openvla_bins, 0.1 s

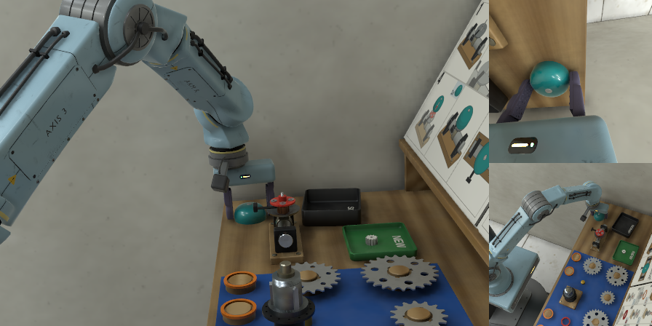R -20 86 1177, 8 95 29, -99 10 -6, 61. Camera 440, -8 -95 -29

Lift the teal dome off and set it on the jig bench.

128 128 128 128 128 128 239
